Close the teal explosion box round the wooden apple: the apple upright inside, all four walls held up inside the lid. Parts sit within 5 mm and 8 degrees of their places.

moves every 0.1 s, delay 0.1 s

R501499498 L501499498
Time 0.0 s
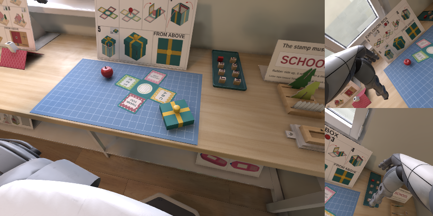C551 R534518376500600500539500592104t509490633i525612635m507613635r489613631e585491294 L410532365500600500461500408104t509510633i525388635m506387635r489387631e361546297 E523551

B499501504
B496504513
B492508525
L497499498 B488512538
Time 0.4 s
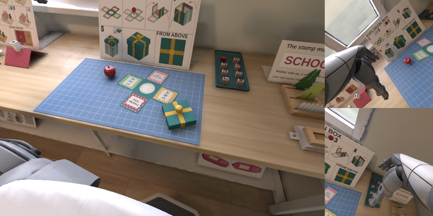C551 R534519376500600500539500592104t509490633i525612635m507613635r489613631e584491294 L410532364499600500461499408104t509510633i525388635m506387635r489387631e360546297 E523551

B485515550
B481518561
B478520569
B476522575
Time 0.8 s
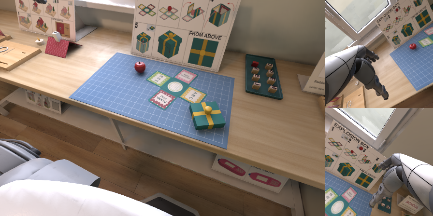C551 R533519376500600500539500592104t509490633i525612635m507613635r489613631e588491292 L409532364500600500461500408104t509510633i525388635m506387635r489387631e364546300 E523551

B475522579
B475523580
B475523580
B476522576
